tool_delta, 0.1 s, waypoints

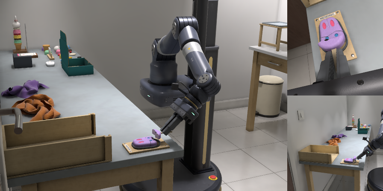R 81 519 1207, -68 69 -24, -33 1 94, 9. Base. Camera 1321, 0 31 95, 100 -1 0

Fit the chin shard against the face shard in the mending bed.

R497501504500500501497 B500499500
